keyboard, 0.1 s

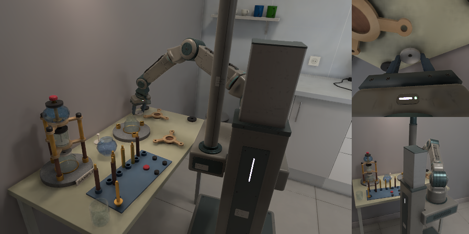R -204 603 1306, -21 94 27, -79 0 -61, 54. Base. Camera 622, 2 44 90, 100 -4 0

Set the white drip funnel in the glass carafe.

> a1 r7 s3 x3
